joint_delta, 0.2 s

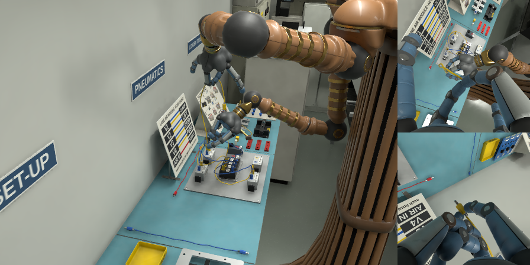R joints 8 -12 -23 127 20 -69 -23, 570 26 298, 57 54 -62, 52 34 78, 0, tips 0 29 136, 14 0 180, 0 -24 91, -13 0 179. L joints 54 105 -90 126 -65 50 -43, 543 42 603, 0 -54 -84, -31 -80 52, 0, tips 0 8 163, 115 0 177, 0 -7 162, -116 0 177. Torso joints 655. Base. Camera 253 1447 1071, 22 -87 -44, -97 -26 2

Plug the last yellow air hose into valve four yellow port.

R545473558516601465380500t500508482i483501490m500502512r517500490 L449503490506471453559500t500480480i500500499m500529471r500500500 B500500500
